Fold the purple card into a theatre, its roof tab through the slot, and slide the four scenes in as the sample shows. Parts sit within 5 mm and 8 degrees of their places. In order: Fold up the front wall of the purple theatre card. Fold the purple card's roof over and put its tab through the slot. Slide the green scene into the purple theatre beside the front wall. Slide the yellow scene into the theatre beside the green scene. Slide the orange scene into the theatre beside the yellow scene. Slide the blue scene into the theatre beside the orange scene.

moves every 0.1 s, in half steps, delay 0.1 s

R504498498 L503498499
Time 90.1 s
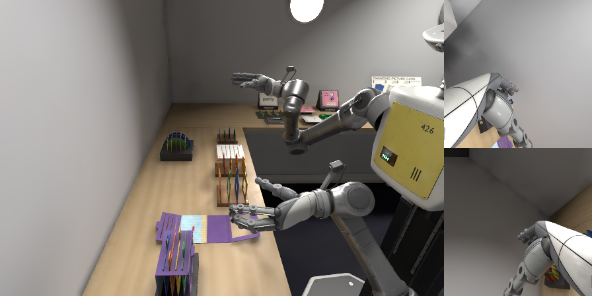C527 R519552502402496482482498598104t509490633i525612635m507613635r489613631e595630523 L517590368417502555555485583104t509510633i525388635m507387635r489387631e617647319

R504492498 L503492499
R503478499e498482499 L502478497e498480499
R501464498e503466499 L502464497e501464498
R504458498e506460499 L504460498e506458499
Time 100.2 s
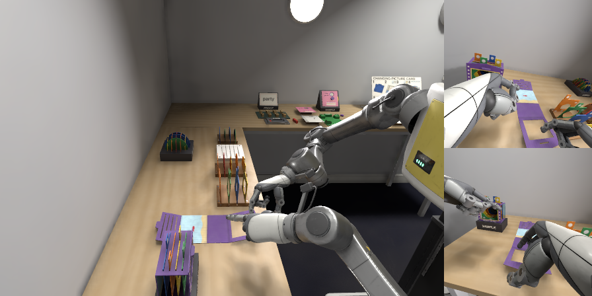C527 R537641406481583447402483508038t512513634i516588636m507547581r489543572e615619507 L523625383495565576599495512000t527415603i531386634m506457570r490460564e596610272

L502574530481524492500e466480523
L502564523483520493500e470486523
L503546514488512497500e479492517
R501498498 L503526509494508498500
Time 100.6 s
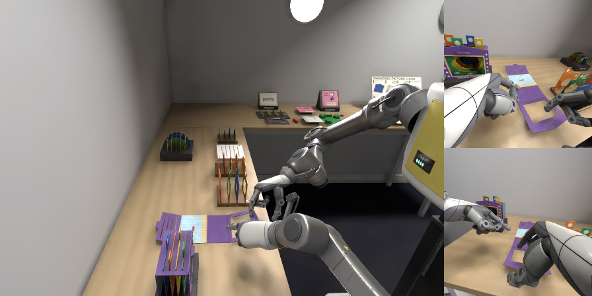C527 R537641406481582447402483508038t512513634i516588636m507547581r489543572e615619507 L524642389510575565599490496000t527415603i531386634m506457570r490460564e588606277

L502512504
hold
hold
hold
hold
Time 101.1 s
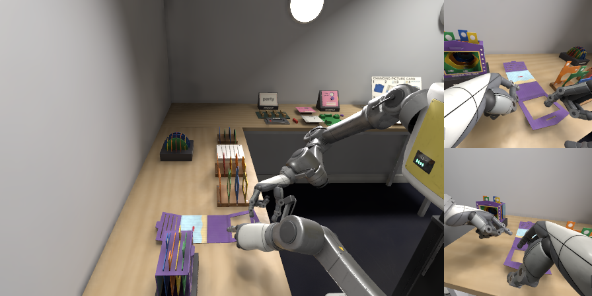C527 R537640406481582447402483508038t512513634i516588636m507547581r489543572e615619507 L524644389512576564599489494000t527415603i531386634m506457570r490460564e588606277

hold
L503496499
hold
L503496499
hold
L503498499
hold
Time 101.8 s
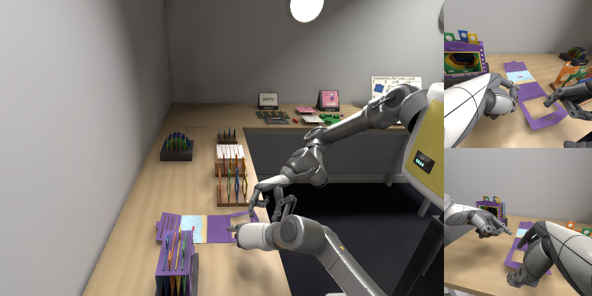C527 R537640406481582447402483508038t512513634i516588636m507547581r489543572e615619507 L524643389512576564599489494000t527415603i531386634m506457570r490460564e588606277

L497504501
L489512502
L477524506
R500500500 L466534511
R497506501 L463538512
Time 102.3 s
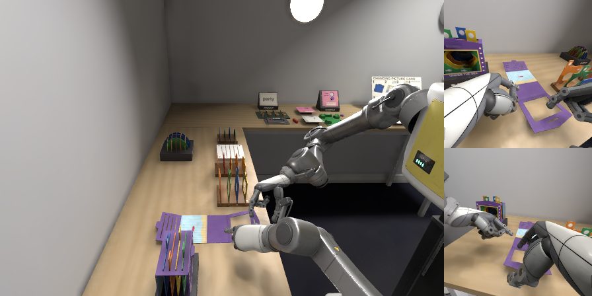C527 R537640406481583447402483508038t512513634i516588636m507547581r489543572e615619507 L520648390512576564599489494000t527415603i531386634m506457570r490460564e586607281

R491516499499500502500 L467536510
R483534496 L478530507
R477546495 L488522504497498501500
R474542495 L496518502
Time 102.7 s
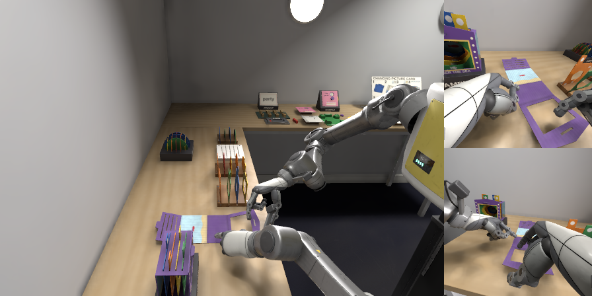C527 R534645406481582446402482508038t512513634i516588636m507547581r489543572e615621506 L514654392512575564599489494000t527415603i531386634m506457570r490460564e585609285

R475530498499500502500e492506487 L499516502
R472518498 L500516500
R471506500 L502512501
R473486497 L503508499
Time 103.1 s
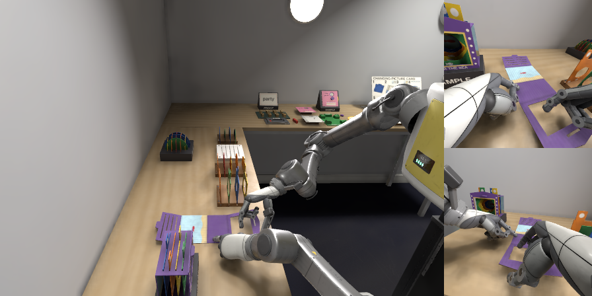C527 R527652405481582446402482508038t512513634i516588636m507547581r489543572e613622502 L513658393512576564599489495000t527415603i532386634m506457570r490460564e585611288

R474468495499502502500 Li499495497
R472458496t500501500 Li498495497
R467448495 Li498495496
R459444497502502501500e449466497 Li497495496
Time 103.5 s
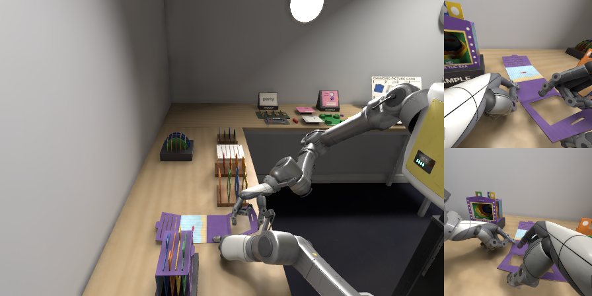C527 R522647405480581445402481509039t512512634i516588636m507547581r489543572e609620501 L513659393511576564599490495000t527415603i533384634m506457570r490460564e586612288

R447442496501502503500t500502500e444462494 Li497496495
R435450497e443464488 Li496497496
R426462499501502503500e446468481 Li496496497
R422478499 Li496500499
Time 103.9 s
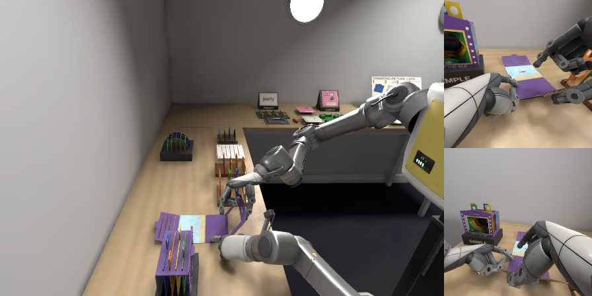C527 R510636404478581446402480509039t512512634i516588636m507547581r489543572e598613500 L513659393511576564599490495000t527415602i533377627m506457570r490460564e586612288

R420492497 Li496502500
R423510497501502503500t500502500 Li496504502
R428520496499502504500 Li497504503
R445524497t500502500 L503500499501500498500i497504503
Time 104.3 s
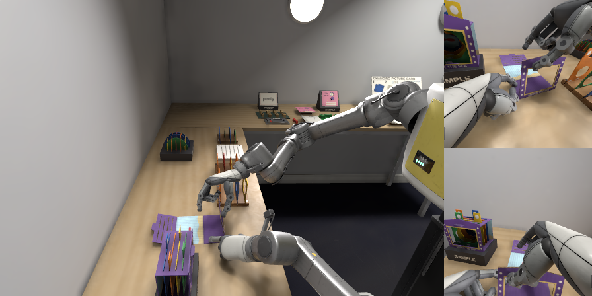C527 R493634404477581446403479510039t512512634i516588636m507547581r489543572e588609494 L513659393511576564599490495000t527415602i531376626m506457570r490460564e586612288

R460520500t500502500e481500475
R477496499501500498500e478484490 Li498505503
R486472500501498496500e474468500
R477472502498500489500e464456496 Li498505503
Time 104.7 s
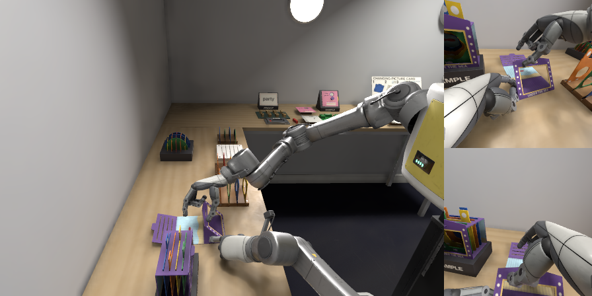C527 R482636403478581446403480510038t512513634i516588636m507547581r489543572e582606490 L513659393511576564599491495000t527415602i531377628m506457570r490460564e586612287

R459484504498506482500 Li498505503
R439504505497512476500
R425524505496516473500t500500499 Li498506503
R418532508496518473500t500499500 Li498507503
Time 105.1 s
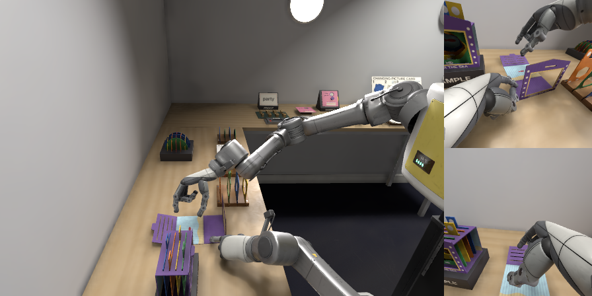C527 R472636404487582445401495516037t513514634i516588636m507547581r489543572e572597482 L513659393510576564599491495000t527415602i531378629m506457570r490460564e586612287

R418532511496518473500 Li498508504
R428528510497518476500 Li498509504
R444524508499514480500
R462516506499510487500 Li498506502
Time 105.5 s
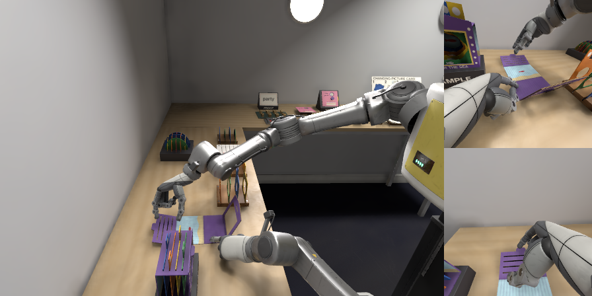C527 R456643406496582442405515527038t512513634i516588636m507547581r489543572e562590465 L513659393510576564599491495000t527415602i531380631m506457570r490460564e586612287

R479508503500508493500
R492502502
Li497506502
hold
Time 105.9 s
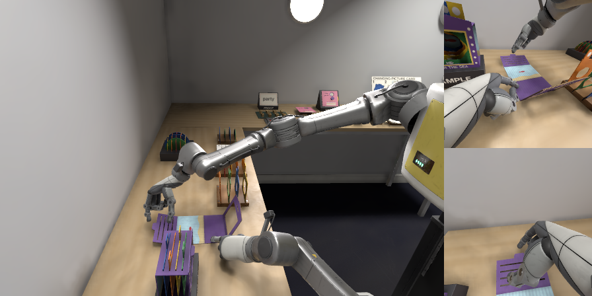C527 R451645406498581442407520531038t512513634i516588636m507547581r489543572e560588458 L513659393510576564599491495000t527415602i532380631m506457570r490460564e586612287

R504498501500500500500
hold
hold
hold
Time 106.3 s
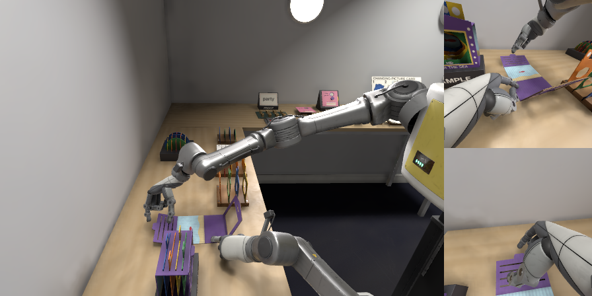C527 R451645406498581442407520531038t512513634i516588636m507547581r489543572e560588458 L513659393510576564599491495000t527415602i532381631m506457570r490460564e586612287

hold
R506496502
Li497506501
hold
hold
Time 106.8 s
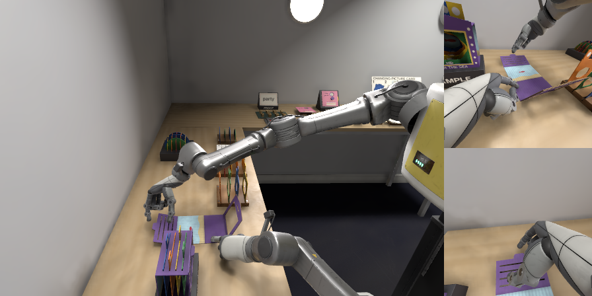C527 R451645407498582442407520531038t512513634i516588636m507547581r489543572e560588459 L513659393510576564599491495000t527415602i532381631m506457570r490460564e586612287

Li496506502
Li496507502
R504502498
R502512497500498500500
R502526494500496500500 Li496508503
R502540489500494500500
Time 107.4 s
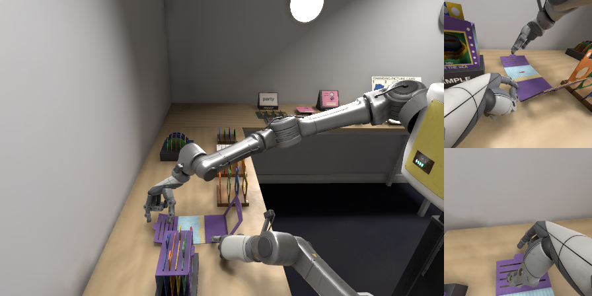C527 R451647406499581442407520530038t512513634i516588636m507547581r489543572e560589455 L513659393510576564599491495000t527415602i531383631m506457570r490460564e586612287

R509538489500494500500
R521524494500496500500 Li497506502
R529502503e508510534 Li497505502
R530482505e508504549 Li496504502
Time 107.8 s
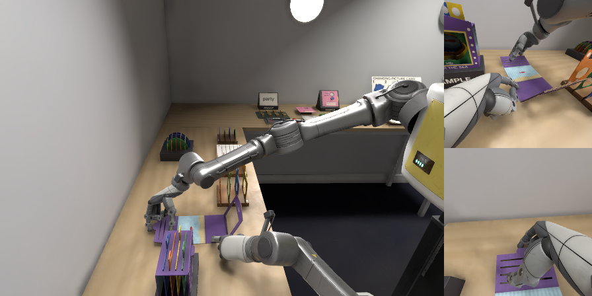C527 R453654404501581442406520526038t512513634i516588636m507547581r489543572e561591456 L513659393510576565599491495000t527415602i531383631m506457570r490460564e586612287

R527466503e506496542
R523456498 Li497503501
R524446497
R534440496i500497500
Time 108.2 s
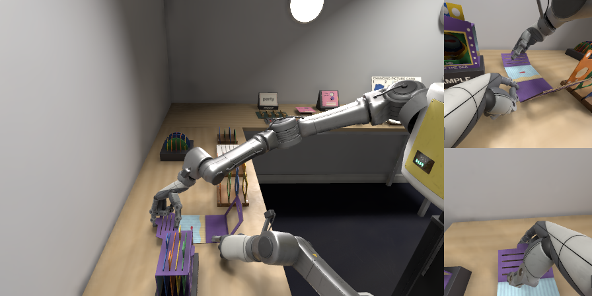C527 R457648405501581442406520527039t512513634i516591636m507547581r489543572e563591464 L513659393510576564599491495000t527415602i531384632m506457570r490460564e586612287

R543436497500498500500 Li497502501
R553436497 Li497501500
R562438498498494499500i500497500
R570446499497490498500i500497500e517484557 Li497501500
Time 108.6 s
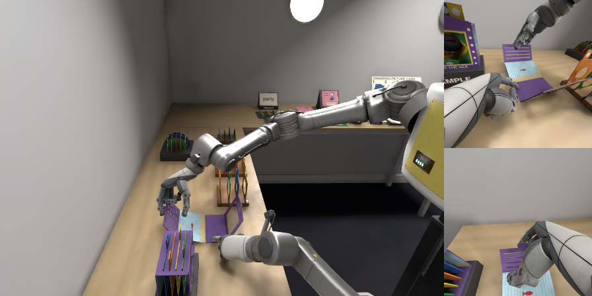C527 R467633404501582442405519526039t512513634i516590635m507547581r489543572e567588479 L513659393510576565599491495000t527415602i531383632m506457570r490460564e586612287

R574454501495488497500i500497500e522484558 Li497501500
R579464504493484496500e526490555
R582474506493482496500i500494500e530492556
R585486506493480496500m500501500e531492554 Li497501501
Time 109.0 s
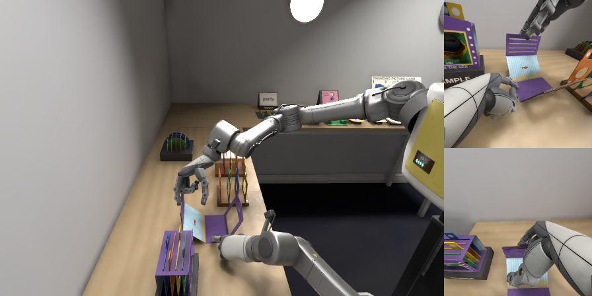C527 R483624405507580440404521517039t512513634i516591635m507547580r489543572e573586493 L513659393510576564599491495000t527415602i531383631m506457570r490460564e586612287

R581492508493480496500i501495500e533498548 Li497500501
R573498510493480496500e532498543 Li497501501
R560504511493480496500 Li497500500
R546510511493480496500 Li497500500
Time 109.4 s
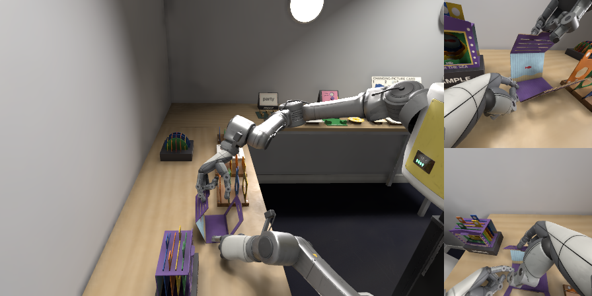C527 R498622406515577438403522505037t512513634i517586635m507547580r489543572e579585501 L513659393510576564599491495000t527415602i531382632m506457570r490460564e586612287

R532514509495480497500i500500499
R526516508495480497500i499501500
R520518506495482497500i499502500 Li497499500
R516520506495486497500i499503500
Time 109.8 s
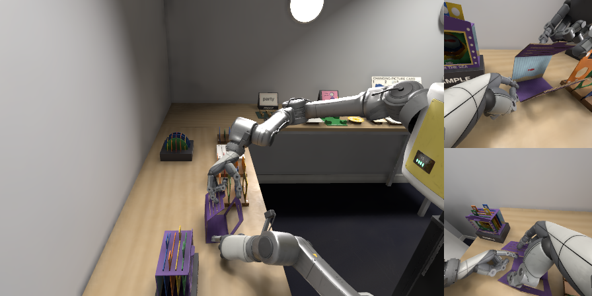C527 R507625409527574438404524488037t512513634i517585635m507547580r489543572e583585507 L513659393510576564599491495000t527415602i531382632m506457570r490460564e586612288

R512520503497490498500i499504500 L501500498498498496500
R509518504499492497500 L498492499498494496500
R506514502499494497500i499505500 L500482493499494497500
L508470481501494498500i499499499e497484479
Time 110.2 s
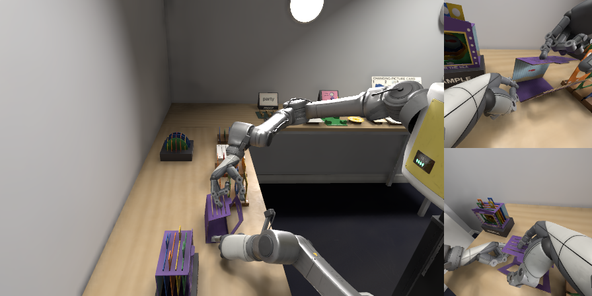C527 R510629410533572439405526480037t512513634i516587635m507547580r489543572e584586507 L513658393510576564599490497000t527415602i528381631m506457570r490460564e586612287

L525458469502494501500i502500500e513488463
L550454461501492506500i503500500e535504454
L574462475504488512500e561536466
L593476504507484519500e583574495
